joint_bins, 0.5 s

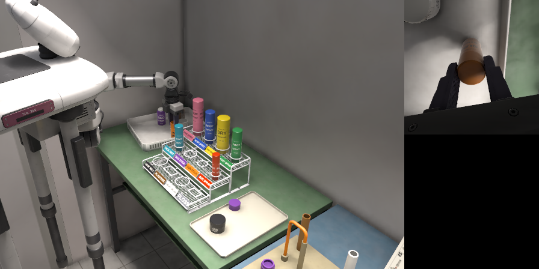R joints -58 95 88 105 85 89 146, 733 46 85, 2 -1 -100, -22 -97 0, 31. Torso joints 588. Base. Camera -381 -1081 958, 66 56 -51, 65 -76 1

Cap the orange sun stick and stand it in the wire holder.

111 148 98 156 99 145 112 44 129 128 128 128
